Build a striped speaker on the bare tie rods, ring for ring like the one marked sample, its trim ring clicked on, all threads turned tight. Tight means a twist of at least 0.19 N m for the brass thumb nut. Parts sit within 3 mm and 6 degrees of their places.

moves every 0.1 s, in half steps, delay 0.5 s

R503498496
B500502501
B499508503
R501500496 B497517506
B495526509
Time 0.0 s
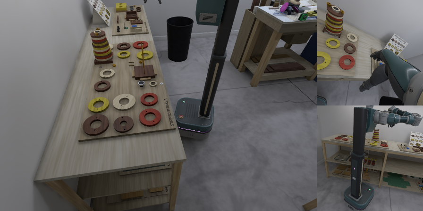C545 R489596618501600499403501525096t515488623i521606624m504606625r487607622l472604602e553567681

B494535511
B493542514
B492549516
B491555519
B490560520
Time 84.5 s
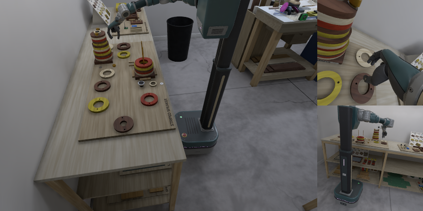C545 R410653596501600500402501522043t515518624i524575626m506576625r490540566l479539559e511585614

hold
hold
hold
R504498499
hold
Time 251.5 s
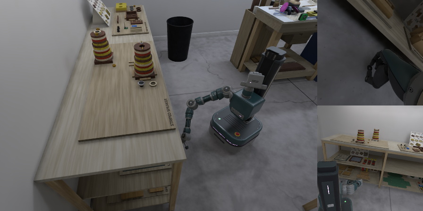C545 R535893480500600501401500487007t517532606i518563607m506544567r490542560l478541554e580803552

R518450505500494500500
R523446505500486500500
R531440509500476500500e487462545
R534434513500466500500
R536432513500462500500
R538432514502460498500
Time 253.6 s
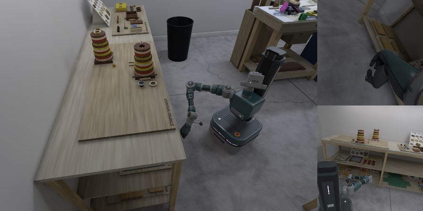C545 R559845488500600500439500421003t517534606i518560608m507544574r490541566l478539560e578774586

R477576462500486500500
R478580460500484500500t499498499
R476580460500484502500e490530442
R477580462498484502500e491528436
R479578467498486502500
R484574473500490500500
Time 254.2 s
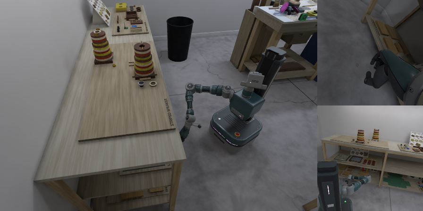C545 R556854483500600500444500417016t517525607i517569608m507544574r490541566l478539560e577778580

R488568482500494500500
R494558489
R499552496500498502500
R498530498
hold
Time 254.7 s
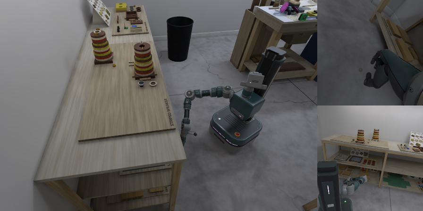C545 R550876473500600500456500410018t516524606i517570608m507544574r490541566l478539560e574786565

R500498500
hold
R502500500
R500512500
R498524500
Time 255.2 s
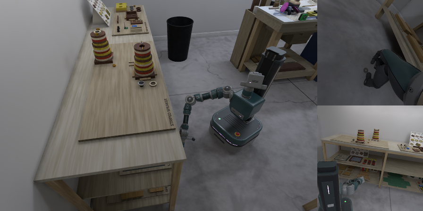C545 R549890471500600500459500409018t516524606i517570608m507544574r490541566l478539560e576793556

R498530500
R498528500
R500522500
R500514502
R500506500
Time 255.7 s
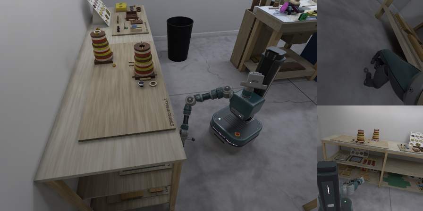C545 R548892471500600500459500409018t516524606i517570608m507544574r490541566l478539560e576794556

Ri499500500
hold
R502502502
Rt501500500
Ri499501501
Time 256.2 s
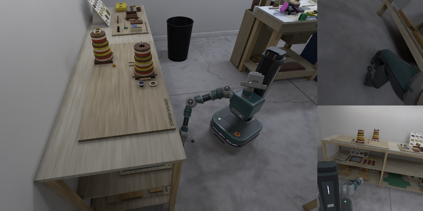C545 R548898471500600500459500409018t516524606i517570607m507544574r490541566l478539560e577797553

hold
R501500504t501503500i500498501
Rt501508500i501492501
Rt500504500i500499500
Rt500502499i501497499m500499498r500500498l501500499
Rt500502499i500498499m500500497r500500497l501501497
hold
Rm500500497r500500497l501500497
Rt500502500i500497500m500500497r500500497l500500498
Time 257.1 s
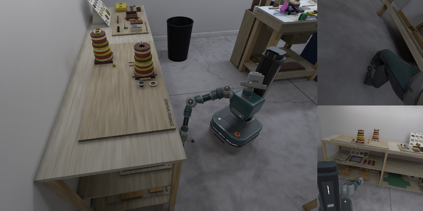C545 R548898471500600500459500409012t518528606i517566608m507544574r490541566l478539560e577797553

Rm500500497l500500498
Rt500502500i500497500m500500497r500500497l500500498
Rt500502499m500500497l500501498
Rt500503499i500497499m500500497r500501497
Ri501496499m500500497l500501498
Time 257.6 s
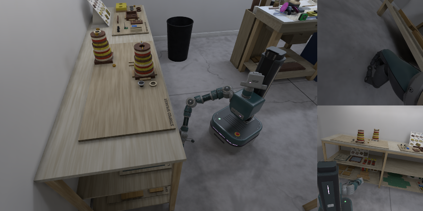C545 R548898471500600500459500409008t518531605i518564607m507544571r490541563l479539556e577797553

Rm500501498
Rr500501499
hold
hold
R502494500i500497499
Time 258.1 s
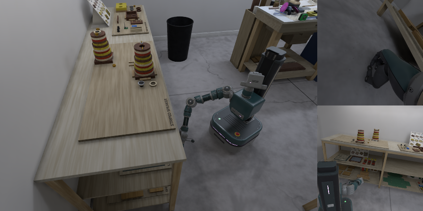C545 R548898471500600500459500409007t517532606i518563607m507544566r490541559l478541553e577797553

R502488500t500502499m500499501r500500501l500500501
R500480500i500498499m500499502
R500478500m500499503r500500502l501500502
R500478500r500499502
R502482498t500501499m500500502l501499502e494486501
R500488500t500501500m500500502r500499502
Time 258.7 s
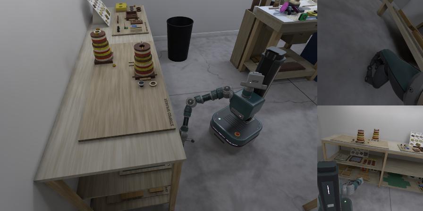C545 R548898471500600500459500409007t517532606i518563608m507545564r490542558l478541552e577797553

hold
Rl500500501
hold
Rt500502499m500500501
Ri500499500
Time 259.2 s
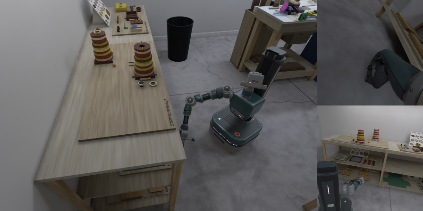C545 R548893471500600500459500409007t517532606i518563608m507544567r490541560l479540554e576794555

hold
R502500500
hold
hold
hold
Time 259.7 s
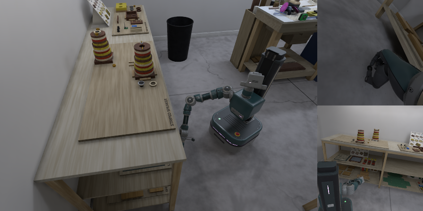C545 R548892471500600500459500409007t517531606i518562607m507544569r490541561l479540556e576794555

R507482507
R516466514
R519460519500498500500
R523464522500492500500
R525468526500480500500
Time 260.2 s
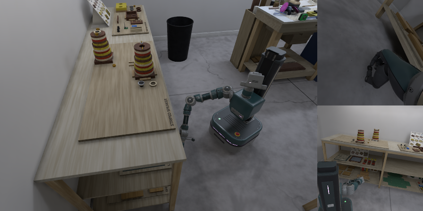C545 R548892471500600500459500409007t517532606i518563608m507544570r490541562l479540556e576794555

R528472530500470500500
R529474535500464500500e488442514
R531474537502464498500e493452519
R533474537502464498500e500468528
R533476535500464500500e507492537
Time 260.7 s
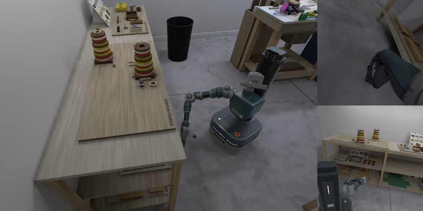C545 R553884475500600500463500407007t517532606i518563608m507544570r490541562l479540556e575790563

R534476533500462500500e513506546
R534474533500462498500e515512547
R531474535500462498500e516508545
R531474535500462500500e515506539
R530476533500464500500e513502532
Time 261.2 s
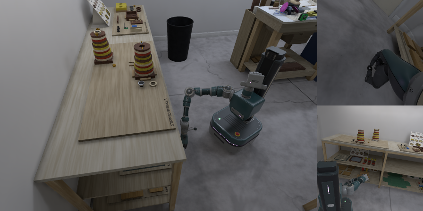C545 R560878484500600500494500400007t517532606i518563608m507544570r490541562l479540556e574778569

R526478530500468500500e510498526
R521484525500474500500
R515488518500482500500
R509492509500490498500
R504496503
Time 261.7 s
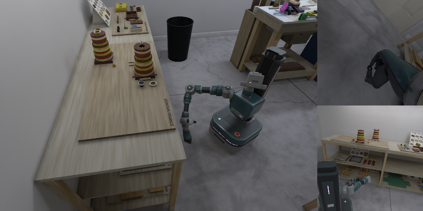C545 R569871494500600500527500404007t517532606i518563608m507544570r490541562l479540556e577779581

hold
hold
R501474504502496500500
R501448510502490500500
R500422516500486502500
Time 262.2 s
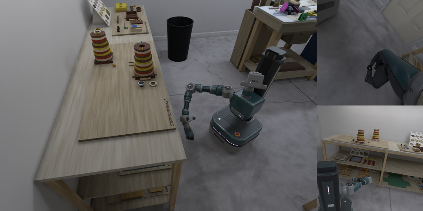C545 R573868498500600499543499410007t517532606i518563608m507544570r490541562l479540556e579779586

R501408520500482500500e508462527
R501398520500482500500e508458525
R501398520502482500500
R501398520502480500500
R501398518500480500500
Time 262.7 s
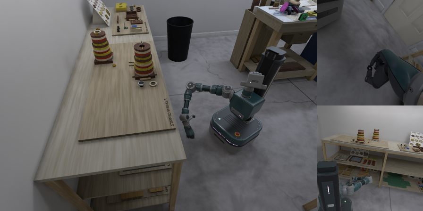C545 R573861500500600500548500412007t517532606i518563608m507544570r490541562l479540556e579777587

R501398518500480498500
R501398520502480498500
R501400520502482500500e505468507
R503400521502482500500e502466500
R503402519502482498500e500472498
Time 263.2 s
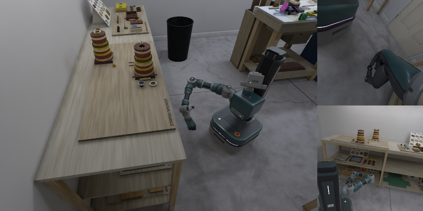C545 R573834505499600500562500422007t517532606i518563608m507544570r490541562l479540556e582767595

R502410516502482498500e499480496
R500426512500486500500e500480498
R501446510500490500500
R501470506
hold
